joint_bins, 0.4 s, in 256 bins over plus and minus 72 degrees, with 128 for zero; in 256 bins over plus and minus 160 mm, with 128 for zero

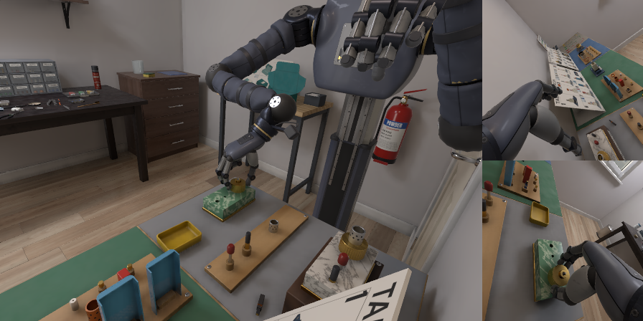R joints 54 28 -84 107 21 -100 108, 492 -107 59, 0 0 -100, 84 -54 0, 39, tips 15 19 124, 24 73 125, 6 73 125, -10 42 56, -22 42 51. L joints 58 13 -19 105 17 -111 24, 610 165 387, 17 0 -99, -99 0 -17, 96, tips 15 12 123, 21 -106 124, 4 -106 125, -13 -107 122, -28 -104 102. Torso joints 804. Camera 940 249 404, -71 -56 -44, -64 76 7

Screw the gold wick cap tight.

139 151 115 138 134 190 68 125 128 126 128 128 130 128 128 131 128 128 126 133 128 127 133 128 128 128 128 128 128 128 255 128 128 128 128 128 128 128 128 128 128 128 128 128 128 128 128
